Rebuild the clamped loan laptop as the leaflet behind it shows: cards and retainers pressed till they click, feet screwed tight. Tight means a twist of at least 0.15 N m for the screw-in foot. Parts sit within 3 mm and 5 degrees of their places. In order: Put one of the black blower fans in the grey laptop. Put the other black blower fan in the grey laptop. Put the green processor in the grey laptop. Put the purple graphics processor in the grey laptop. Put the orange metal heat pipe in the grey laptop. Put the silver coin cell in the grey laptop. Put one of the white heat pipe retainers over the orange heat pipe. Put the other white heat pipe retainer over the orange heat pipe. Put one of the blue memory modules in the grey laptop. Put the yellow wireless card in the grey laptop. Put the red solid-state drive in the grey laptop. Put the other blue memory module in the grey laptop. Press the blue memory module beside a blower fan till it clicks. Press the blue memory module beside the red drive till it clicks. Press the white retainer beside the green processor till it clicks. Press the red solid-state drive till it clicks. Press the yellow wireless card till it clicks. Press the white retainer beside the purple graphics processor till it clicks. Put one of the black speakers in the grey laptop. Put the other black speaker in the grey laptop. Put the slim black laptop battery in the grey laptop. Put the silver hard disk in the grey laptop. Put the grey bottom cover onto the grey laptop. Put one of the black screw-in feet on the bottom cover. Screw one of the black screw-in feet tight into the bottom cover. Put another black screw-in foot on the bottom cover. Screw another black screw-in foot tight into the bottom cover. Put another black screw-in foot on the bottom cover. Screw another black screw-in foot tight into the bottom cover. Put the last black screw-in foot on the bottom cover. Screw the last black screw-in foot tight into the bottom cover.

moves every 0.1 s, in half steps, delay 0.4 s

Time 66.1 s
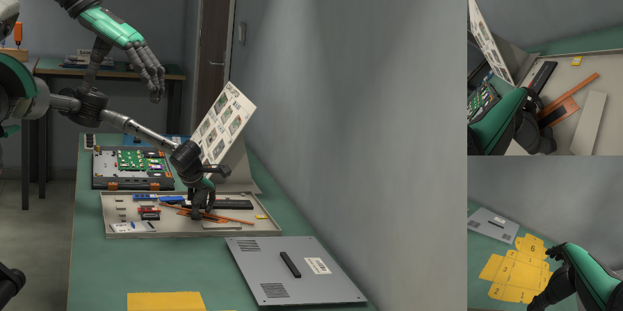C516 R458554522501600500600499493096t515488623i521606624m504606625r487607622l472604602e367528474 L493665671501600500464500407024t517480607i517427608m507456565r491459558l479460553e412601691

L500480500
L500462500
L499448502
L495438509500506500500
L487434525500512500500
L471450558500518500500
L456470589499526502500
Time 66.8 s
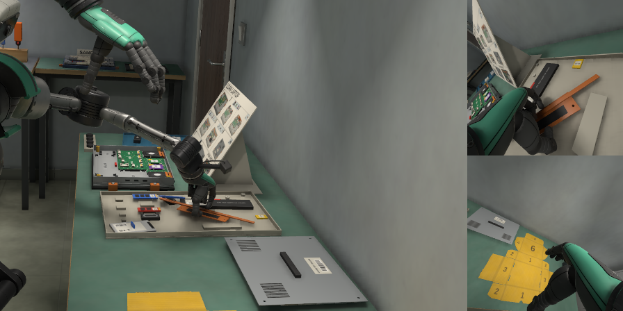C516 R458554522500600500600500493096t515488623i521606624m504606625r487607622l472604602e367528474 L493662671501600500464501407025t517481607i517427608m507455563r490457556l478458551e411600691

L446486611499534502500
L442494619500538500500
L440498618500540500500
L440498618500544500500e390450513
L442498619500544500500
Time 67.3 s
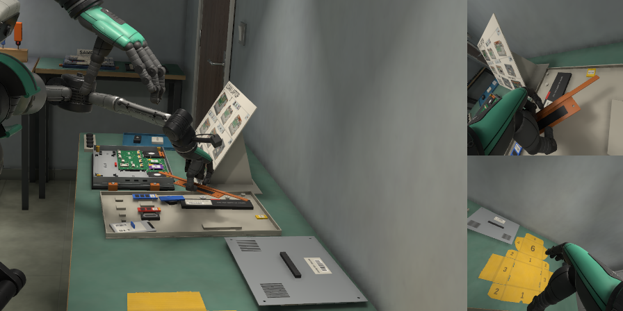C516 R458554522500600500600500493096t515488623i521606624m504606625r487607622l472604602e367528474 L488648682500600501452500412025t517481607i517427608m507455563r490457556l478458551e399593699

L443498621498544499500
L441498621500544500500
L441498621501544498500
L444496619501540498500e476504497
L447498616501536498500e493524502
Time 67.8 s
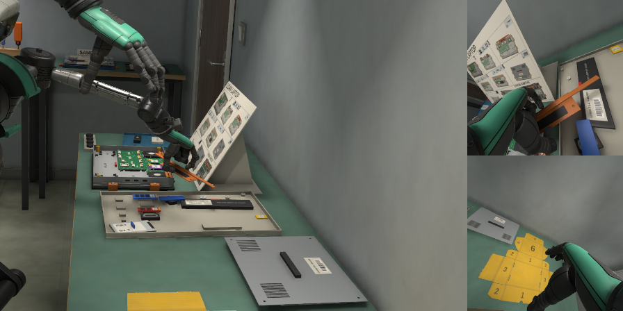C516 R458554522500600500600500493096t515488623i521606624m504606625r487607622l472604602e367529474 L474647711499600501425500434025t517481607i517427608m507455563r490457556l478458551e370579705

L451502599501530498500
L461508580502522499500
L472516554502514501500
L484520533502508501500
L494516515t500485495i502514495
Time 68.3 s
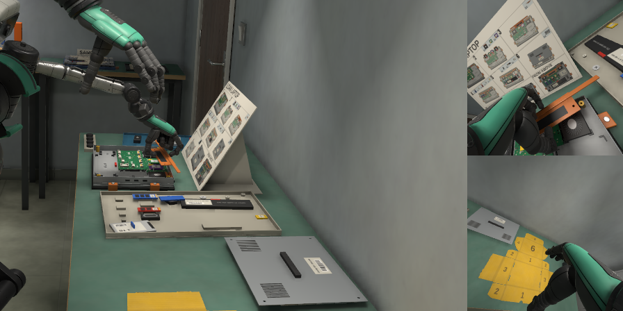C516 R458554522501600500600499493096t515488623i521606624m504606625r487607622l472604602e367529474 L457647746499600500405499469025t517481607i517427608m507455563r490457556l478458551e361578704

L497510503
hold
hold
hold
hold
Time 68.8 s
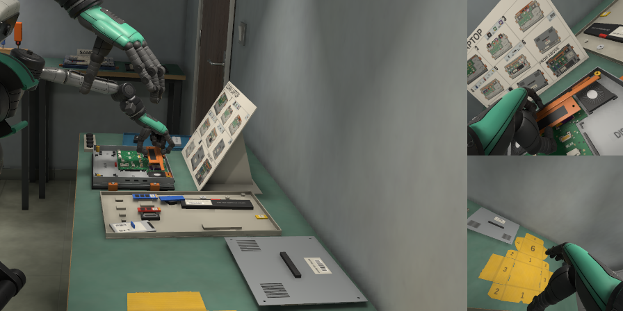C516 R458554522501600500600499493096t515488623i521606624m504606625r487607622l472604602e367528474 L450652760500600500402500481025t517481607i517427608m507455563r490457556l478458551e365582705

hold
L499502502498500499500
L501506502497500497500
L503508503495500495500
L503510505494498492500
L501508504494498492500
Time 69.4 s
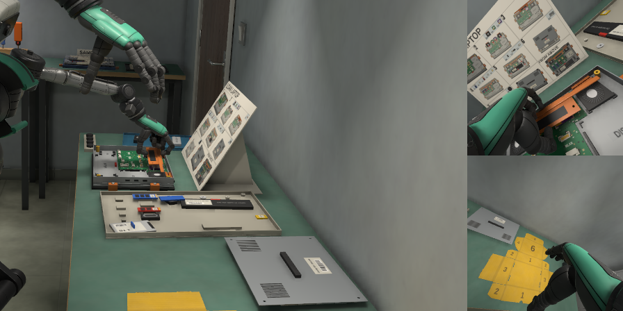C516 R458554522501600500600499493096t515488623i521606624m504606625r487607622l472604602e367528474 L450652760500600501402500481025t517480607i517427608m507455563r490457556l478458551e365582705

L501506504496498493500
L499504502
L500504500499500498500
L500502500
hold
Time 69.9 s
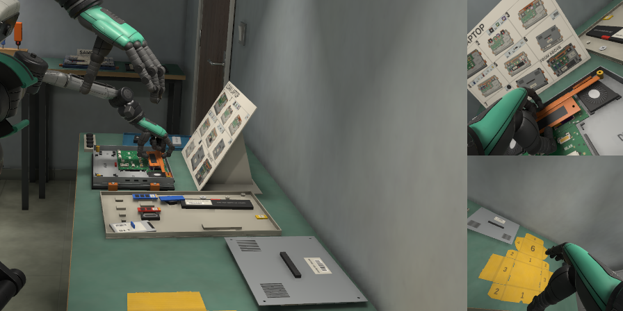C516 R458554522501600500600499493096t515488623i521606624m504606625r487607622l472604602e367528474 L451655760505600496402504480025t517480607i517427608m507455563r490457556l478458551e366584705

hold
hold
hold
hold
L500504500
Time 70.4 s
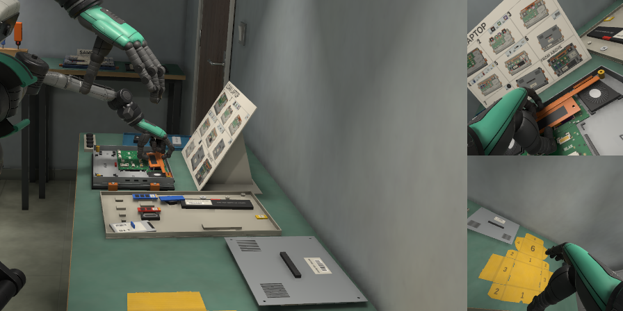C516 R458554522501600500600499493096t515488623i521606624m504606625r487607622l472604602e367528474 L451656761507600495402506480025t517480607i517427608m507455563r490457556l478458551e367584705

L500508500
L500508500
L500506500498500499500
hold
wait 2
L500500500t500492498i501508498
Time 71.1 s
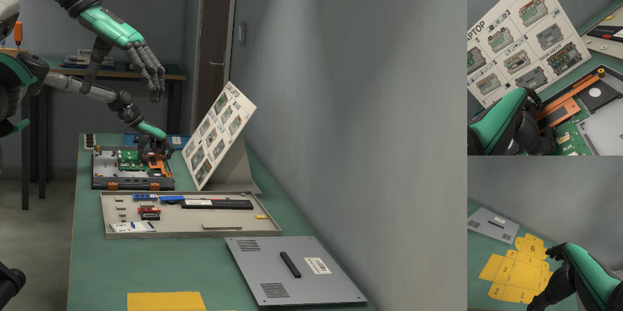C516 R458554522501600500600499493096t515488623i521606624m504606625r487607622l472604602e367528474 L451657761507600495402506480025t517480607i517427608m507455563r490457556l478458551e367585705

Lt499500500i500501500
Lt500501500i500499500
Lt500502500i500498500
Lt500503500i500496500m500500501
Lt500505501i499494501m500501505r500501502l500501501
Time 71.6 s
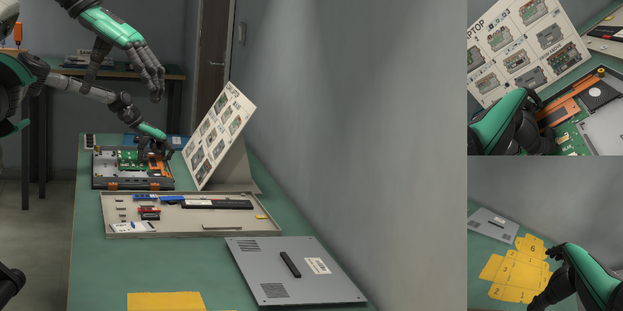C516 R458554522501600500600499493096t515488623i521606624m504606625r487607622l472604602e367528474 L451658761507600494402506480025t516480607i517427608m507455563r490457556l478458551e368585705

Lm500500506r500502506l501502505
Lm500500506r500502504l500502504
Li499498500m500500505r500502506l501502506
L500500500t499500500m500501505r500501505
Ll501501504
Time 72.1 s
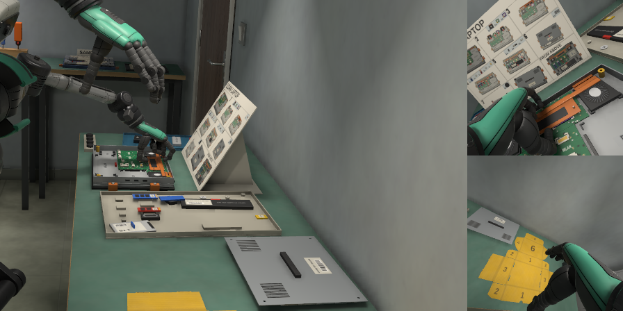C516 R458554522501600500600499493096t515488623i521606624m504606625r487607622l472604602e367528474 L451658761507600494402506480030t516484608i517423609m507455564r490457556l478458551e368585705

hold
Lr500500501l500500501
L498500499m500500501
Lr500500501
hold
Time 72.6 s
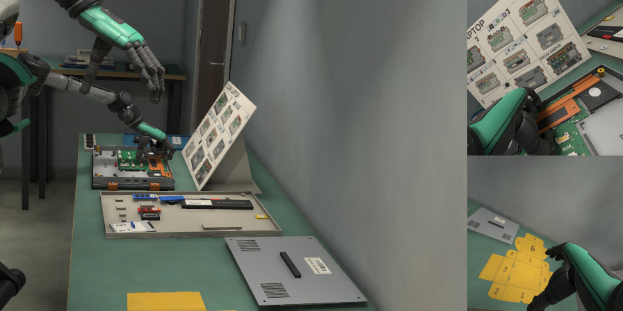C516 R458554522501600500600499493096t515488623i521606624m504606625r487607622l472604602e367528474 L451658761508600494402506480033t515486608i516421609m507456573r490460565l479461559e368585705

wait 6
L500492500t500505508i499493509
L501482498t500508513i499487516
L501474490t501508513i500488515
L507472477501500502500t500504507i501491508
L512476449501498504500
L514484421500496506500t499501501i501494500
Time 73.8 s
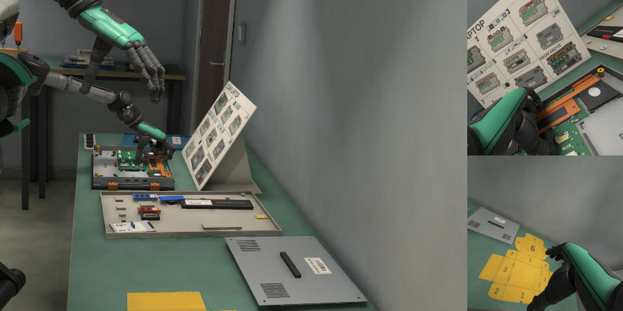C516 R458554522501600500600499493096t515488623i521606624m504606625r487607622l472604602e367528474 L451657761507600494402506480034t515487610i515420611m506456574r490460566l479461560e367585705

L517490397499494510500i500498498
L525494380500492515500t500501500i499500498
L543498377500490516500
L563500381500490516500e538494505
L581500390498490516500e562520509
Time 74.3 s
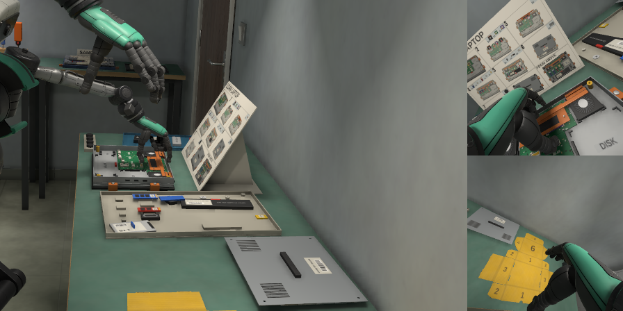C516 R458554522500600500600500493096t515488623i521606624m504606625r487607622l472604602e367528474 L452651751504600495403503478046t515495623i516411626m506456574r490460566l479461560e360580704

L587500404498490514500e578540510
L581504419499492512500
L568504434500494508500
L547512453500496506500
L529516471
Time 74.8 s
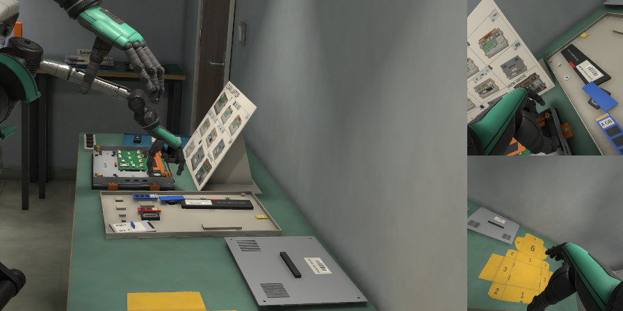C516 R458554522500600500600500493096t515488623i521606624m504606625r487607622l472604602e367529474 L465650720491599495405490470047t515496623i515411625m506456574r490460566l479461560e366575705

L514514487
L505510497
hold
hold
L498500499
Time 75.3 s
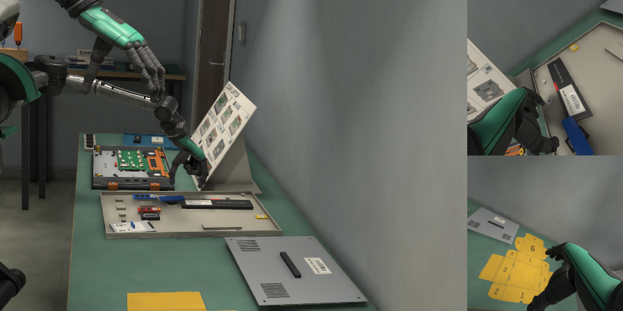C516 R458554522501600500600499493096t515488623i521606624m504606625r487607622l472604602e367529474 L480653704483598495408482465047t515495623i515411625m506456574r490460566l479461560e382585705

hold
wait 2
L502504499499500502500
L505510497497500503500
L507516498496500505500
L504516499498500506500
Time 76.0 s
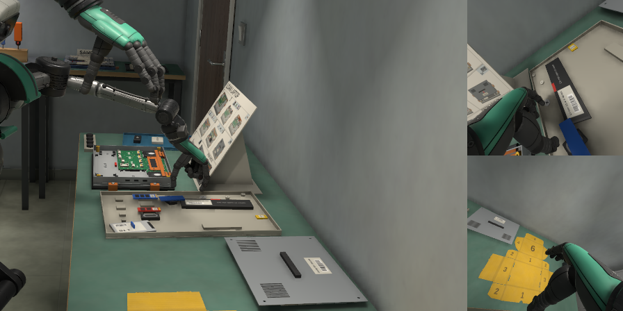C516 R458554522501600500600499493096t515488623i521606624m504606625r487607622l472604602e367529474 L481654703484599495408483465047t515495623i515411625m507456574r490460566l479461560e383585704

L502512501498500506500
L500508500
hold
hold
Li500500499
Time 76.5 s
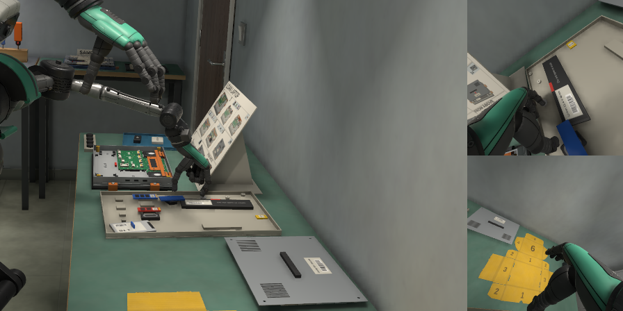C516 R458554522501600500600500493096t515488623i521606624m504606625r487607622l472604602e367529474 L482657703480598493409478465047t515495623i515411625m506456574r490460566l479461560e386587704

hold
hold
L495504496i501499500
L491504493
L487502488
L483502485i500499501
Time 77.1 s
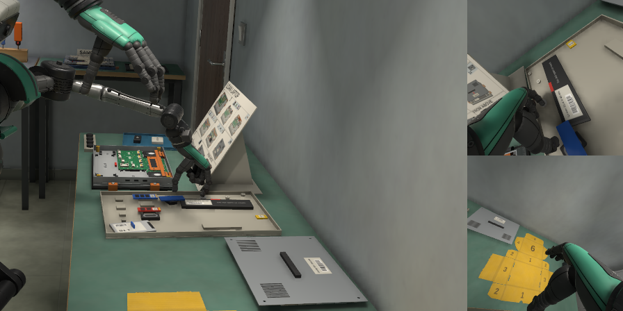C516 R458554522501600500600499493096t515488623i521606624m504606625r487607622l472604602e367529474 L482658703480598492409478465047t515495623i515411623m506456574r490460566l479461560e386588704

L482502482i500500501
L483502485
L485504487
L490504491
L493504494
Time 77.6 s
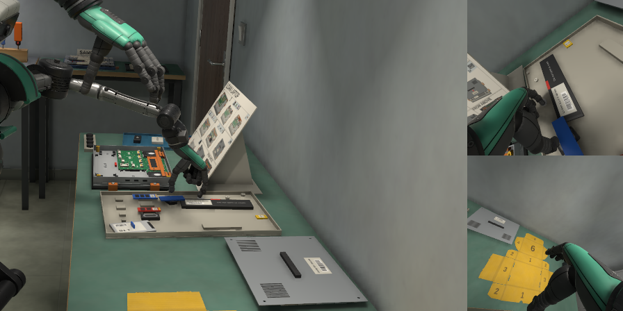C516 R458554522501600500600499493096t515488623i521606624m504606625r487607622l472604602e367529474 L480658701480598493409478465048t515495623i515410624m506456574r490460566l479461560e384587704

hold
Li500501500
hold
L498502501t500499498i500503496
L498490501t500495493i500509488
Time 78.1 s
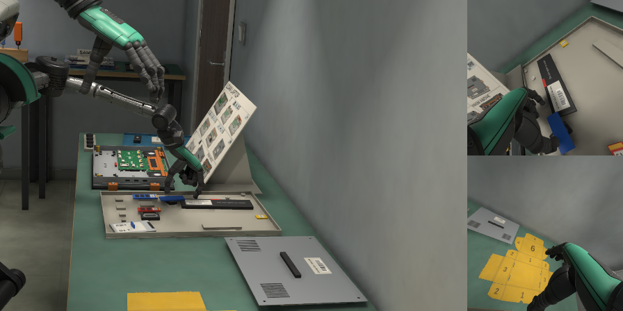C516 R458554522501600500600499493096t515488623i521606624m504606625r487607622l472604602e367529474 L477658698480598493409478465047t515495623i515410624m507456574r490460566l479461560e382585705

L498478499500498500500t501489484i501511484
L495476496501490498500t501489485i501510488
L491484493501478498500t500493495i500499500
L490490493503460497500t499496500i500504499m500500498r500500498l500499499
L490496493506444493500t500498499i500502499m499500500r499500500l500499500
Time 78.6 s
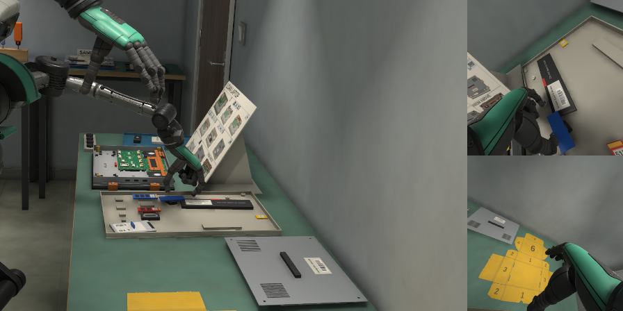C516 R458554522500600500600500493096t515488623i521606624m504606625r487607622l472604602e367529474 L476656698479597492409478465040t515492619i515418616m506456574r490460566l479461560e382585705

L488498492507432491500t500500497i500502497
L488500492508422492500t500500497i500501499m500500501r500500501l500500501
L488500492510418494500t500499499i500502499
L490500491512416495500t501495499i501507498m501500498r500500498l501500499
L490502491511416497500t501499500i500500499m500501500r500501500l501500500
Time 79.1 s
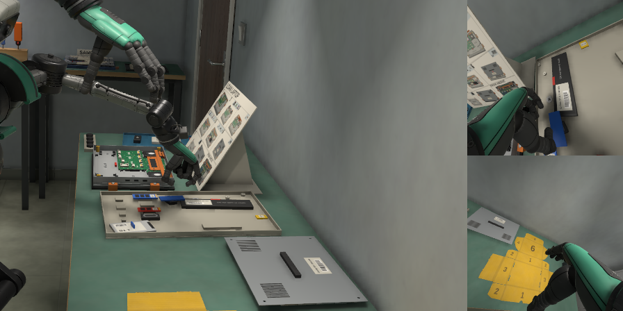C516 R458554522501600500600499493096t515488623i521606624m504606625r487607622l472604602e367529474 L474653696487599489425483436025t516481608i516426608m506456574r490460565l478460559e380584705

L490504491511418499500i500498500r500500501
L492506492510428501500m500500501r500500501
L494508492510438503500i500499501e549524481
L494512492507456504500
L495514495504474501500
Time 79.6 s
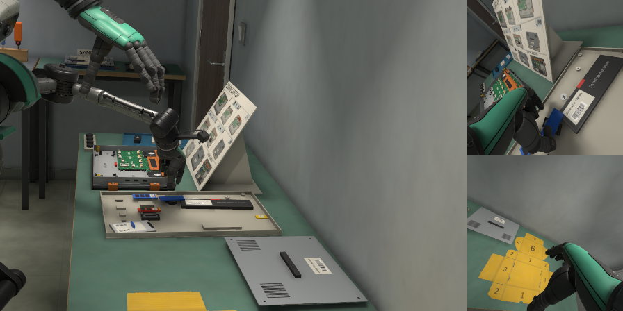C516 R458554522501600500600499493096t515488623i521606624m504606625r487607622l472604602e367529474 L472653695500600494490494401022t517479606i517428607m506457574r490460565l479461559e389589703

L495516496502488501500
L498510499
hold
L500502500
hold
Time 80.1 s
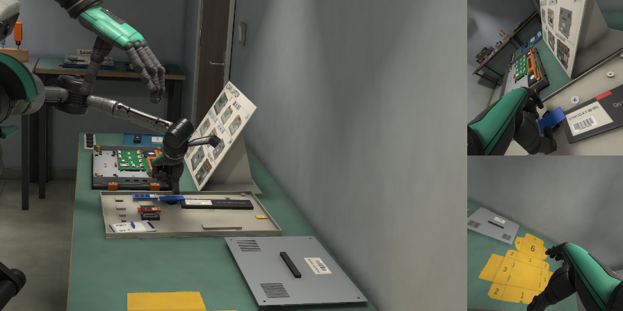C516 R458554522501600500600499493096t515488623i521606624m504606625r487607622l472604602e367528474 L470656693501600500532500405024t517480606i517426608m506456574r490460566l479461560e399595699

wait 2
L501506498
L501514498
L500520500
L500520500
L500514500500498500500
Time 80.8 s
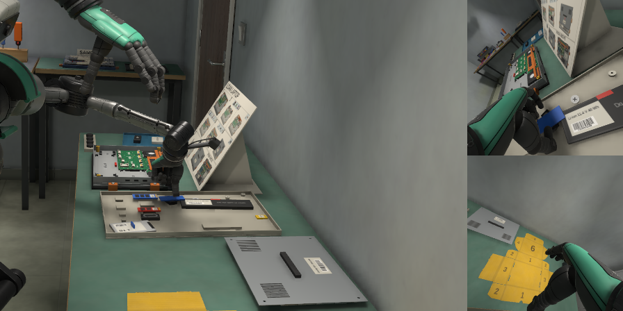C516 R458554522501600500600499493096t515488623i521606624m504606625r487607622l472604602e367528474 L470658693501600501532500405024t517480606i517426608m506456574r490460566l479461560e400596699

L500508500
hold
hold
hold
Lt500495500i500505500
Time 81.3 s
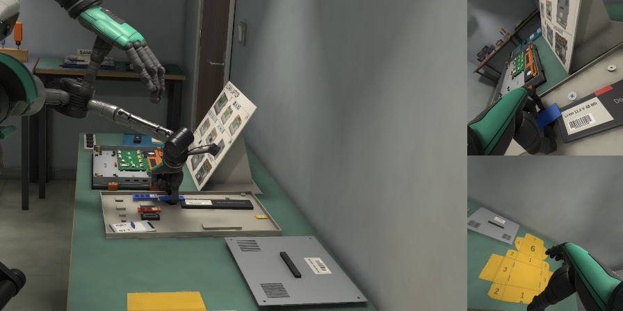C516 R458554522501600500600499493096t515488623i521606624m504606625r487607622l472604602e367528474 L470662693501600501532500405024t517480606i517426608m506456574r490460566l479461560e400597698

hold
Li500505500
Lt500498500i500505500
Lt500498500i500505500
Li501505500
Lt500501500i500501500
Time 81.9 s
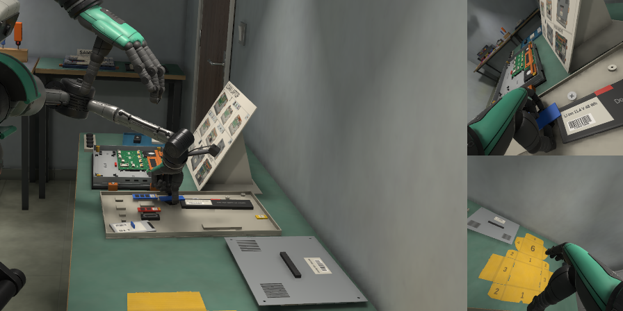C516 R458554522501600500600499493096t515488623i521606624m504606625r487607622l472604602e367528474 L470662693501600501533500406019t517477606i517430608m506456574r490460566l479461560e401598698

Lt500498499i500502499m500500498r500500498l500500498
Lt500497498i500503498m500500497r500500497
Lt501495498i501504498m500500497r500500497l500500497
Li501505498m500500497r500500497
Lm500500497r500500497l501499498
